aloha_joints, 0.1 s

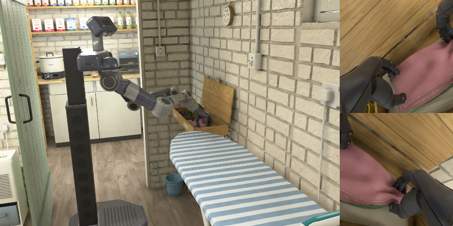R joints 17 61 -79 66 28 -67 61, 633 -68 23, 0 1 -100, 99 -11 0, 33, tips 16 28 123, 23 77 125, 6 76 124, -10 40 61, -21 39 55. L joints 16 40 -41 71 16 -57 15, 654 106 31, 15 -6 -99, -97 17 -16, 46, tips 15 -16 124, 23 -77 126, 6 -77 125, -10 -40 66, -21 -39 60. Torso joints 569. Base. Camera -1 -1913 651, 22 94 -26, 97 -23 -3
[0.286, 0.693, -0.716, 1.242, 0.275, -0.988, 0.269, 0.48, 0.015, -0.016, 0.124, 0.023, -0.077, 0.126, 0.006, -0.077, 0.125, -0.010, -0.040, 0.066, -0.021, -0.039, 0.060, 0.291, 1.072, -1.376, 1.158, 0.488, -1.171, 1.068, 0.34, 0.016, 0.028, 0.123, 0.023, 0.077, 0.125, 0.006, 0.076, 0.124, -0.010, 0.040, 0.061, -0.021, 0.039, 0.055, 0.569, 0.000, 0.000, 0.000]

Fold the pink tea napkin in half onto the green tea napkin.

[0.286, 0.706, -0.711, 1.266, 0.281, -1.022, 0.273, 0.48, 0.015, -0.016, 0.124, 0.023, -0.077, 0.126, 0.006, -0.077, 0.125, -0.010, -0.040, 0.066, -0.021, -0.039, 0.060, 0.294, 1.089, -1.359, 1.179, 0.501, -1.201, 1.058, 0.32, 0.015, 0.027, 0.123, 0.023, 0.073, 0.125, 0.006, 0.072, 0.124, -0.010, 0.041, 0.060, -0.021, 0.039, 0.054, 0.569, 0.000, 0.000, 0.000]
